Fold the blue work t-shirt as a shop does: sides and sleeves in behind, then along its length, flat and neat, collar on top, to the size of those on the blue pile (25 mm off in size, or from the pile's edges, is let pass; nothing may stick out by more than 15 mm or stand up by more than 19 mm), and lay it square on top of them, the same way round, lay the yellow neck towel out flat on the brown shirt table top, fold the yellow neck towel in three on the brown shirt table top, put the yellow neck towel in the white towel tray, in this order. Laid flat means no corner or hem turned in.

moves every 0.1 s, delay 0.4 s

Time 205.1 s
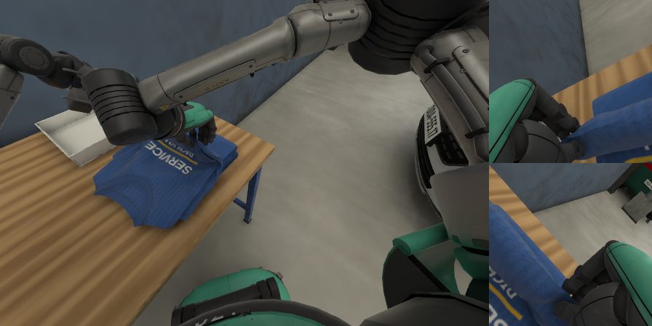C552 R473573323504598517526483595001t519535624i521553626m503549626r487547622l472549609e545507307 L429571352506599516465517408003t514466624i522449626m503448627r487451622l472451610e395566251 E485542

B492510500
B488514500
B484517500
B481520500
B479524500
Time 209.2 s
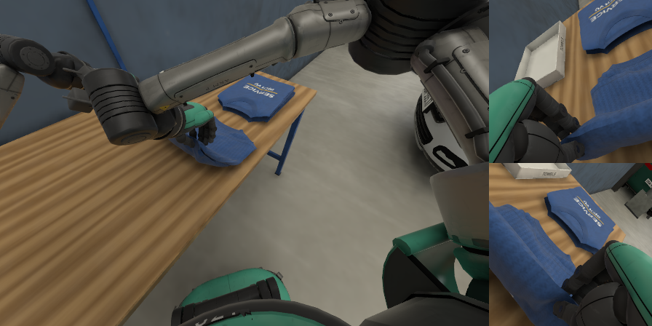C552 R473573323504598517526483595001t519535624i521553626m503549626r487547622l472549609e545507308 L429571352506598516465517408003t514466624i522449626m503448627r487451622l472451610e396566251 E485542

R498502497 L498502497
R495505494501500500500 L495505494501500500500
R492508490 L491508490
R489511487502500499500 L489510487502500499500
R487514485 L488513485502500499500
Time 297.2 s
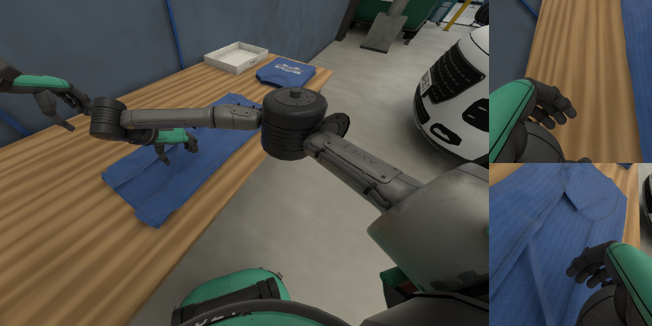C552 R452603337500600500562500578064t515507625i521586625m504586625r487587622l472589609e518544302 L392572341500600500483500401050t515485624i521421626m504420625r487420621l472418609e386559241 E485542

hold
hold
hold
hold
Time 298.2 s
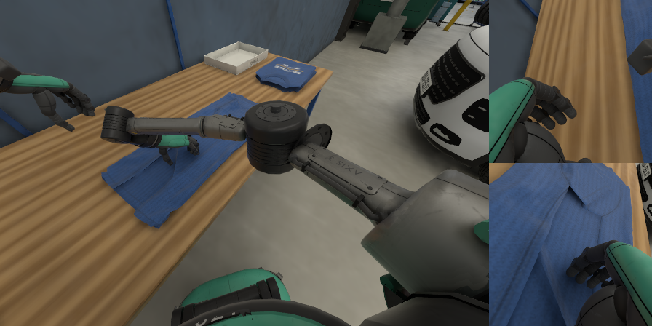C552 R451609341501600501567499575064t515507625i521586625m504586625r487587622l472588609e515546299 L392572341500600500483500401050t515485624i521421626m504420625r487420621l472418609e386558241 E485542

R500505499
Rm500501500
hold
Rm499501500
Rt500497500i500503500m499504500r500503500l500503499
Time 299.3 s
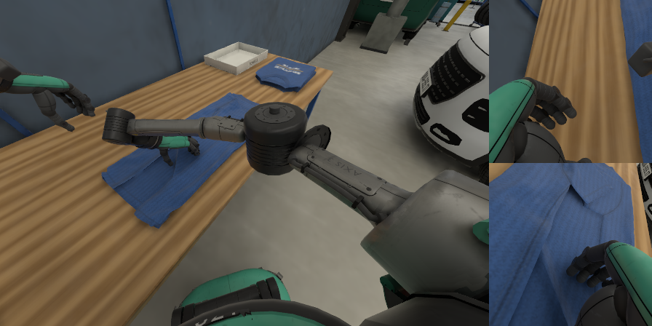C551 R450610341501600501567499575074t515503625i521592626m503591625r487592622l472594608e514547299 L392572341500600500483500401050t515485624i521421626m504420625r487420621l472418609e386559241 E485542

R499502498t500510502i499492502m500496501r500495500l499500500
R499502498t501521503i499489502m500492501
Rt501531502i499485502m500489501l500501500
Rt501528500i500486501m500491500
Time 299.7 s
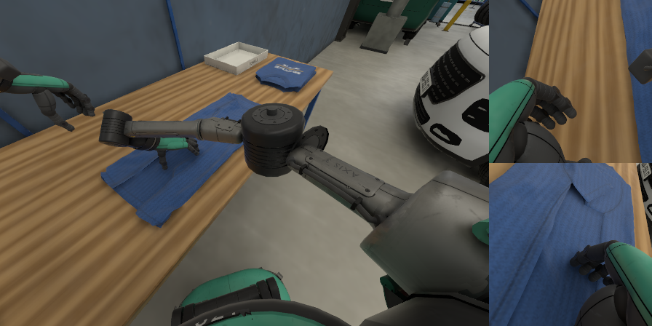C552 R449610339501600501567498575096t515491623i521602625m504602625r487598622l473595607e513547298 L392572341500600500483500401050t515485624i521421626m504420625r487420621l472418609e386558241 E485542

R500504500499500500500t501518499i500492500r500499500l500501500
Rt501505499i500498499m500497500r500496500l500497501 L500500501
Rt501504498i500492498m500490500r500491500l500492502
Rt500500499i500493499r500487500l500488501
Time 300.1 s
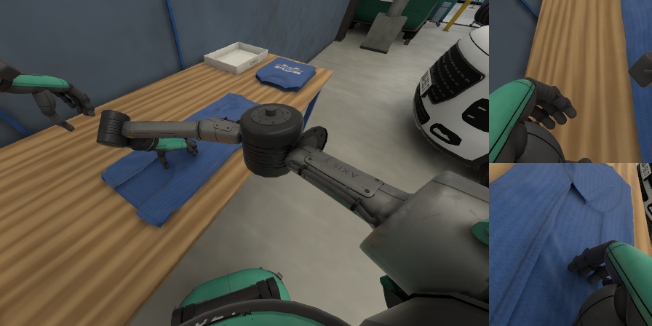C551 R449609339500600501566499575068t515509626i520590627m504593626r487593622l472593608e513547298 L392572341500600500483500401050t515485624i521421626m504420625r487420621l472418609e386559241 E485542

Rt500499499r500489500l500491500
Rt500500499i500496500m500494500r500490500l500492499
Rt500499500
Ri500498500
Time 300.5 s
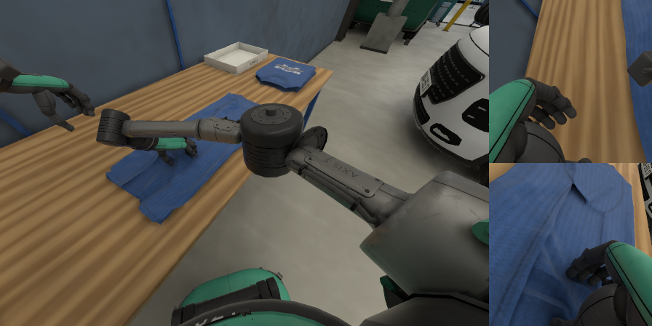C551 R449609339500600500567499575051t515519625i521583626m504586625r487587622l473586610e513547298 L392572341500600500483500401050t515485624i521421626m504420625r487420621l472418609e386558241 E485542

Rr500498500l500498500
Ri500498500m500497500r500498500 L500500500
Rl500498500
Rr500498500
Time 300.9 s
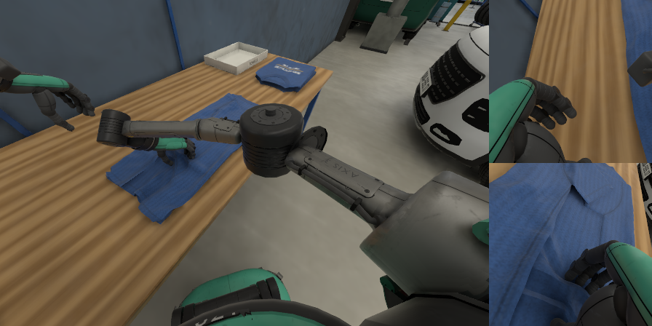C552 R449610339501600501567499575047t515518624i521579626m504580625r487575622l473577609e513547298 L392572341500600500483500401050t515485624i521421626m504420625r487420621l472418609e386558241 E485542

hold
Rl500499500
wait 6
R500503498t500498500l500501500
R500502498t500492501i500505501m500505501r500508501l499508500
Rt500482501i500515501m500515501r500518501l499519498
R500501499t500478500i500519500m500520500r500524499l500522496
Rt500481499i500518498m501518499r500518499l501515496
Rt500487498i501512498m501514499r500511499
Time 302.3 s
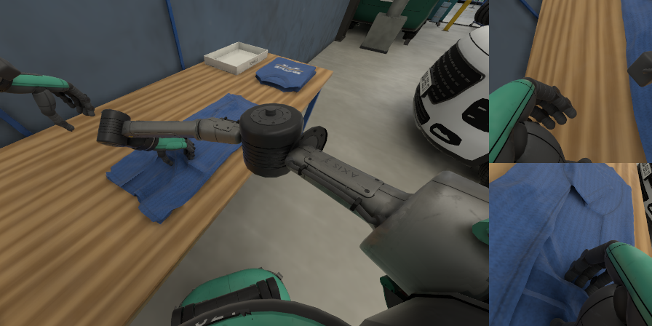C552 R449610339501600501567499575046t515517624i521579626m503578625r487573622l473575610e513547298 L392572341500600500483500401050t515485624i521421626m504420625r487420621l472418609e386558241 E485542

Rt500492498i501507498m501509499l500503499
hold
Rt500504501i500497501m500498500r500496500l500498501
Rt500513503i499493502m500494501
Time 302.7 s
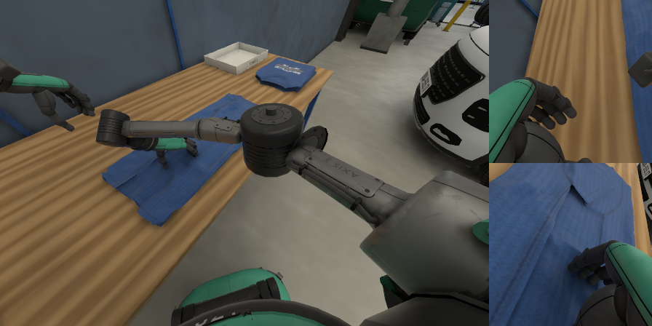C552 R449609339501600501567499575089t515495625i521599626m504598625r487597622l472597606e513547298 L392572341500600500483500401050t515485624i521421626m504420625r487420621l472418609e386558241 E485542

Rt500519504i499490503m500492501l500498501
hold
R500501500t500509501i500495501
hold
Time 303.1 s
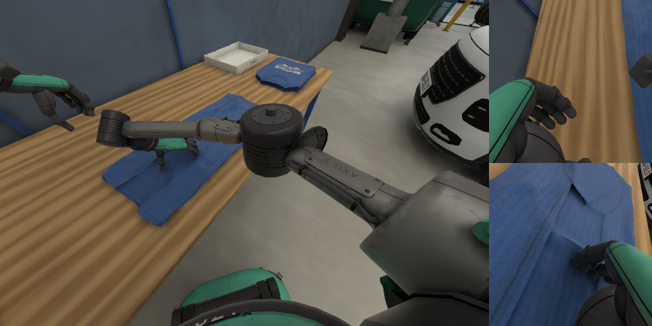C552 R449610339501600500567499575096t515492624i521602625m504603625r487598622l473597606e513547298 L392572341500600500483500401050t515485624i521421626m504420625r487420621l472418609e386558241 E485542

Rt501502500i500499500r500499500
Rt501500500r500498500l500499500
Rt501497499i500501499
Rt501496499i500502499m500501500
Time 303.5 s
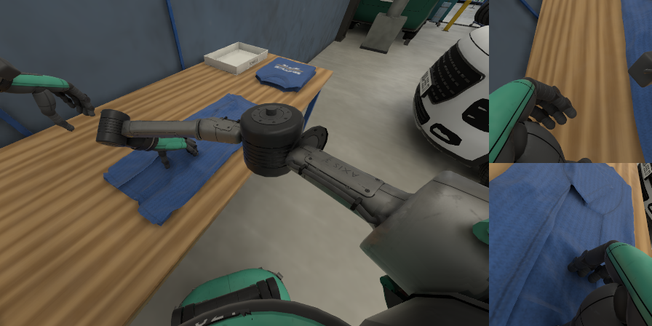C551 R449609339501600500567499575075t514505627i521594627m504596626r487596622l472596607e513547298 L392572341500600500483500401050t515485624i521421626m504420625r487420621l472418609e386558241 E485542

R499502499t501494499i500504499m500503500r500502500l500502499
Rt500489499i500507499m500507500r500508500l500506497
R498501498t500486498i500509498m500509500r500512500l499509496
R498502498t500488497i500508498m500508500r500510500
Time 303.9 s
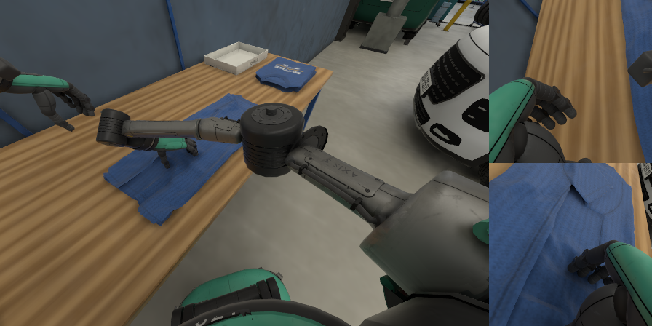C552 R449609339501600500567499575077t515504626i521595626m504596626r487594622l473595607e513547298 L392572341500600500483500401050t515485624i521421626m504420625r487420621l472418609e386558241 E485542

R499502498t501491498m500506500
R499501498t500497499m500505499
Rt500499500i500499500m500504500
Rt500501500i500499500
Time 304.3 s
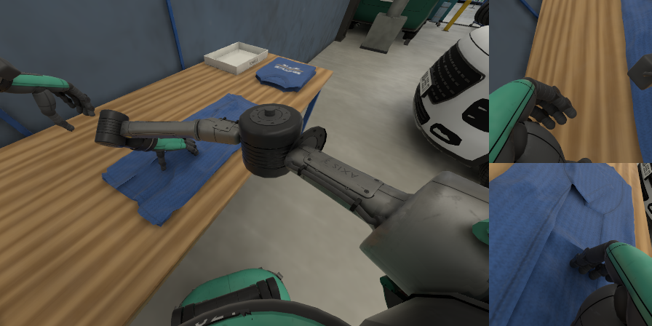C552 R448610338501600501567499575096t515490624i521604625m504604625r487605622l472604603e512547298 L392572341500600500483500401050t515485624i521421626m504420625r487420621l472418609e386558241 E485542

hold
Rm499500500
hold
Rm499499500
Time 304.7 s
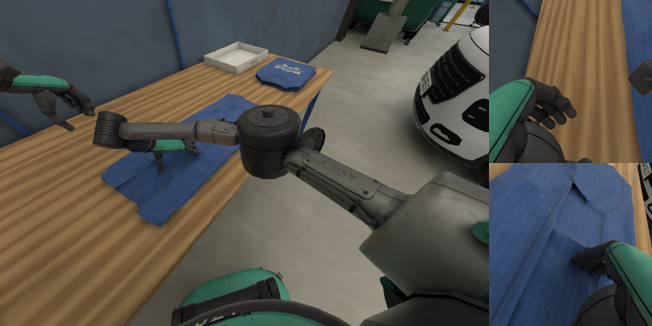C552 R448610337501600501567499575096t515487623i521605624m504608625r487607622l471604602e512547297 L392572341500600500483500401050t515485624i521421626m504420625r487420621l472418609e386558241 E485542

Rm500499500
Rm500498500
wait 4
Rm500498501
hold
Rm500497501
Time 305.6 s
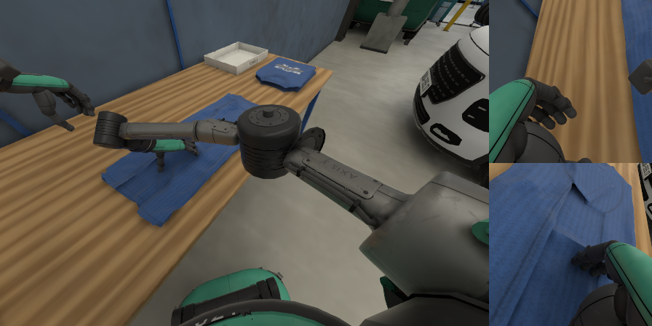C552 R448610338501600501566499575096t515488623i521606624m504606625r487607622l471604602e512547297 L392572341500600500483500401050t515485624i521421626m504420625r487420621l472418609e386558241 E485542

hold
hold
Rm500497501
hold
hold
hold
Rm500497500
hold
Rm500497500
hold
hold
Rm500498501
hold
hold
hold
hold
hold
hold
hold
hold
hold
Rm500499500
hold
hold
Rm500499501
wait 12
Rm500499500
hold
hold
hold
hold
Rm500499500
Rm501500500
hold
hold
Rm500500501
R500501500
hold
Rm500499500
hold
hold
hold
hold
hold
hold
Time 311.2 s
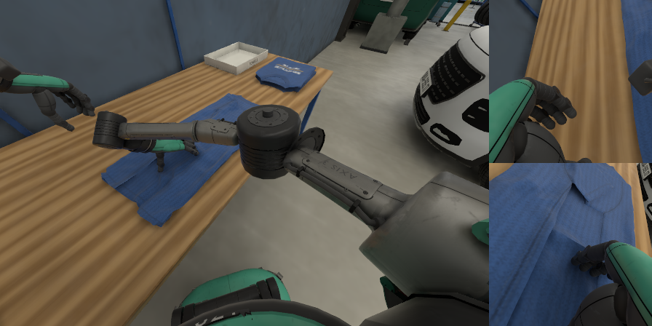C552 R448610338501600501566499575096t515488623i521606624m504606625r487607622l471604602e512547297 L392572341500600500483500401050t515485624i521421626m504420625r487420621l472418609e386558241 E485542

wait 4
Rm499499500
hold
hold
Rm500499501
hold
hold
hold
R499501499
R499501497
R498501496
R498501496
R498501496
R498501496
Rm500497500
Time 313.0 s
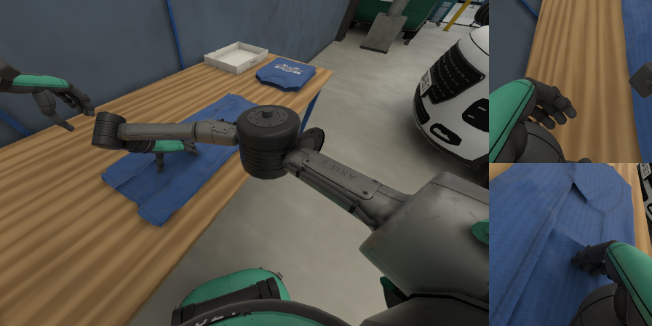C552 R447610337501600501566499575096t515488623i521606624m504608625r487607622l471604602e512547297 L392572341500600500483500401050t515485624i521421626m504420625r487420621l472418609e386558241 E485542

hold
R499501499m500496501
hold
hold
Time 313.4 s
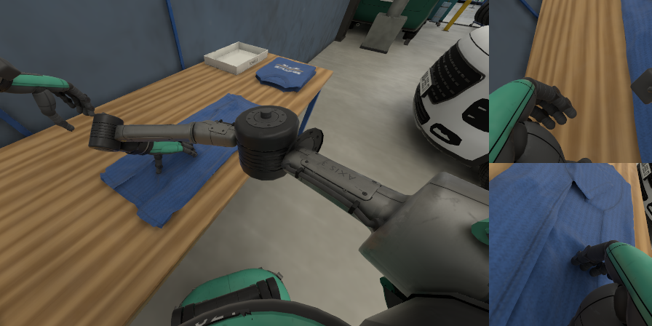C552 R447610335501600501567499575096t515488623i521606624m504607625r487607622l471604602e511547297 L392572341500600500483500401050t515485624i521421626m504420625r487420621l472418609e386558241 E485542

Rm500496501
hold
Rt499499499
Rt499498499m500496501
Rt499497498m500495501
Rt500499500
Rt500501501
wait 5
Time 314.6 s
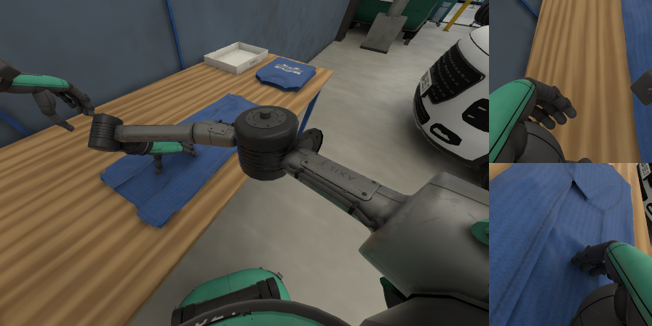C552 R447610336501600501567499575096t515487623i521606624m504606625r487607622l471604602e511547297 L392572341500600500483500401050t515485624i521421626m504420625r487420621l472418609e386558241 E485542

R499493500t500503501i500497501r500499500l501499500 L500499501
R499485500t500508501i500488501m500493500r500494500l501495503 L501499502
R501478500500498501500t500513501i500483501m500490499r500488500l501492504 L502498505
R506475500500495501500t500512500m500490499 L504499508500501500500
R520476502500491500500t500512500i500488500m500488500r500490499l500493503 L508500514500502501500
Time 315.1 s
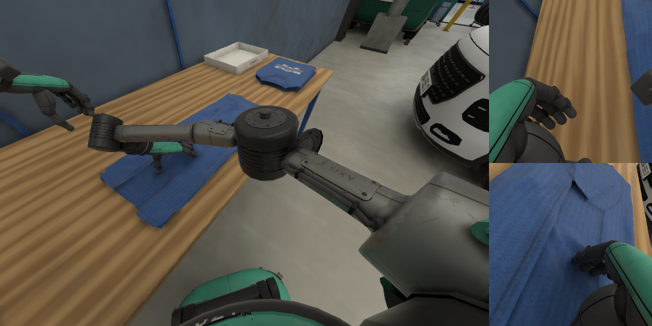C552 R446609335501600501566499575096t515488623i521605624m504604626r487606622l472604603e511547297 L392572341500600500483500401050t515485624i521421626m504420625r487420621l472418609e386558241 E485542

R533478503500488500500t500513500i500494500m500488500r500489500l500493503 L513501520500503501500
R542482504499486500500t500507500i500494500m500488500r500489500l500492503e555483526 L518501524500503500500
R545486504499487500500t500505500i500495500m500495500r500490500l500491502e556483521 L521502524500503500500
R542491503500489500500t500504500m500496500r500495500l500494500 L524505524501503500500
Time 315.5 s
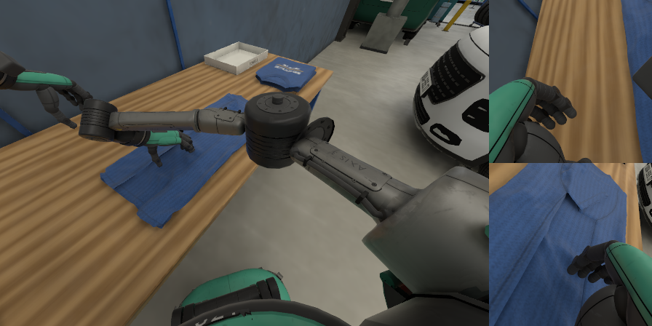C551 R450599336500600501561499579072t515503624i521587625m504592625r487594622l473595607e519542303 L393572345500600500482500402050t515485624i521421626m504420625r487420621l472418609e388558245 E485542

R538494502500491500500t501516499i500492500m500497500r500496500l500495500 L527509523501503500500
R535496503499492499500t500501500i500499500m500498500l500501499 L531511523501503500500
R533497503499493499500t501505500i500497500m500497500r500499500l500498500 L534514522500503500500
R526498503500493500500t500494500i500503500m500499500 L535516520500503500500
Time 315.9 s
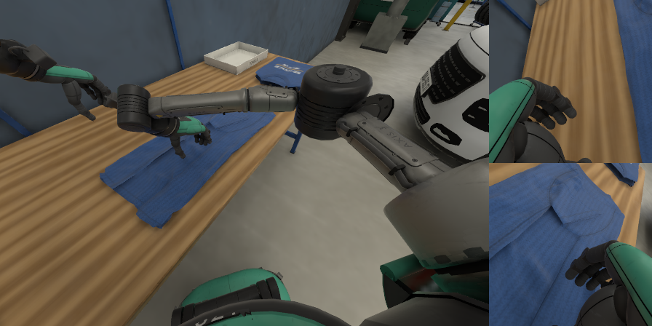C552 R468593337500600501545500589054t515512624i521580625m504582625r487582622l473585610e541535311 L402573355500600500477500403050t515485624i521421626m504420625r487420621l472418609e394557255 E485542

R519498503500494500500t500497500m500500501 L535516518501503501500
R512499503m500501500 L535516514501503501500
R508499503 L535515512e515502510
R506500503 L534515510500501500500
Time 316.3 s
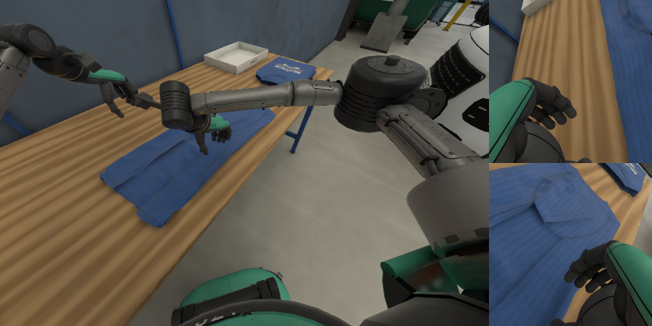C552 R481592338500600500535500594045t515518624i521577625m504578625r487580622l472583609e558533312 L416579364500600500473500404050t515485624i521421626m504420625r487420621l472418609e402558263 E485542

R504500503 L531513508500502499500
R503500501 L524511505
L517507503
R500499500 L509504501
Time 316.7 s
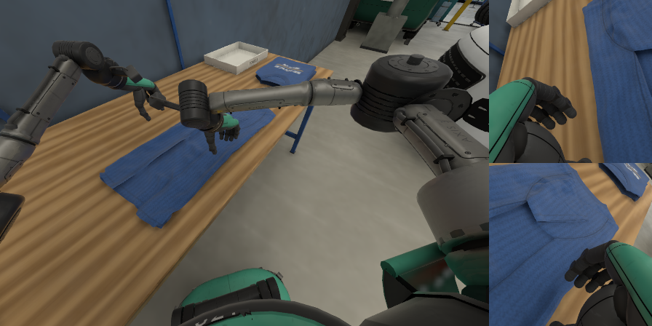C552 R485592340500600500532500595050t515515624i521579625m504579625r487580622l472582609e563533312 L431586370500600500470500405050t515485624i521421626m504420625r487420621l472418609e409559268 E485542

hold
hold
hold
B501499500
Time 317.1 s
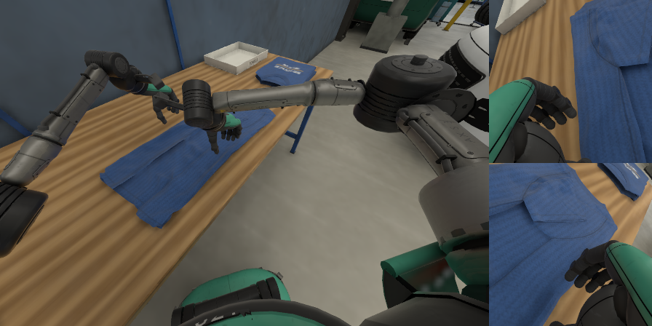C552 R486592340500600500532500595050t515515624i521579625m504579625r487580622l472582609e563533312 L438590372500600500468500405050t515485624i521421626m504420625r487420621l472418609e413561269 E485542

B505495500
B510489500
B515484500
B519479499
B523474499
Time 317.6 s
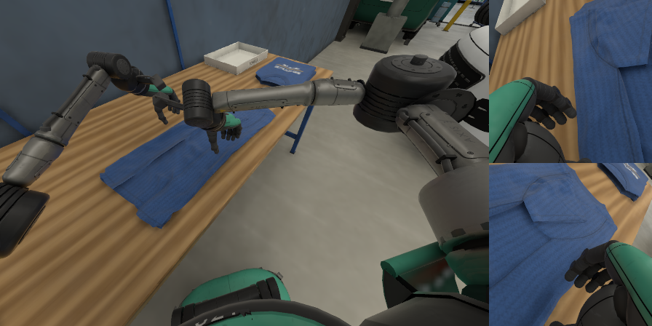C551 R486592340500600500532500595050t515515624i521579625m504579625r487580622l472582609e564533313 L439590372501600500468500405050t515485624i521421626m504420625r487420621l472418609e414561270 E485542

B527470500
B530467500
B533464499
B535461499
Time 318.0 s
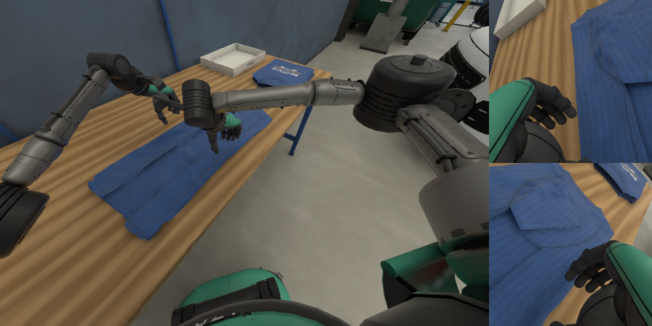C551 R486592340500600500532500595050t515515624i521579625m504579625r487580622l472582609e563533312 L439590372501600500468500405050t515485624i521421626m504420625r487420621l472418609e413561270 E485542

B537460499
B537459499
B537459499
B536460500
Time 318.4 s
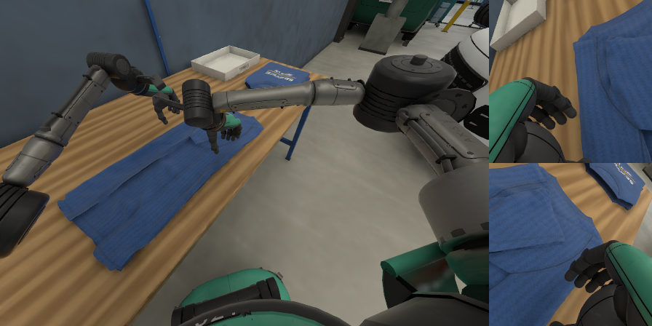C552 R486592340500600500532500595050t515515624i521579625m504579625r487580622l472582609e563533312 L439590372500600500468500405050t515485624i521421626m504420625r487420621l472418609e413561270 E485542

B535462500
B532464499
B530467499
B526471500
